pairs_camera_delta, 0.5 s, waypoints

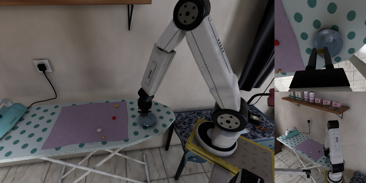R 35 126 739, -2 59 80, 100 -2 4, 20. Camera 1461, 0 -80 -60

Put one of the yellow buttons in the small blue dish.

position x=+30 y=+5 z=+19 rotation rx=-0.1 ry=+5.7 rz=+3.9 grip=-2
